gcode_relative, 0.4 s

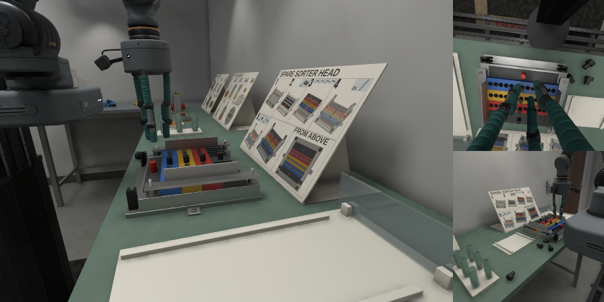R 335 -151 122, 1 -1 -100, -76 65 -1, 33. Base. Camera 374 -729 248, 21 93 -30, 97 -23 -2

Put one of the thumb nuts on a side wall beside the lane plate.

G91 G1 X-19.5 Y65.7 Z-0.5 A0.2 B0.0 C-34.7 S33.3
